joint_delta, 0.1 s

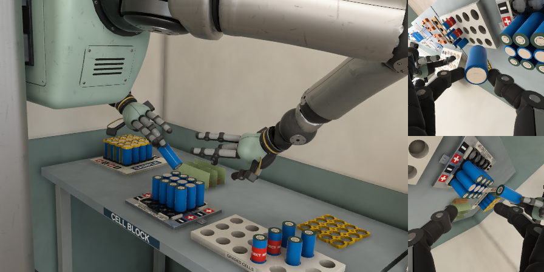R joints 79 68 -114 120 -22 15 6, 408 -115 184, 4 80 -60, -66 47 58, 47, tips 0 -33 145, 23 101 131, 0 31 147, -23 102 130. L joints 52 71 -83 127 -28 6 9, 390 96 197, 12 -80 -58, 58 53 -61, 27, tips 0 23 145, 23 -77 145, 0 -21 146, -23 -78 145. Torso joints 892. Base. Camera -371 -715 511, 73 64 -25, 67 -74 5

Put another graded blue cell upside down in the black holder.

R547503502517399451519500t500500500i500502498m500499500r500500500 L535468506547417378587485t500488496i500500500m500518494r500499500 B500500500
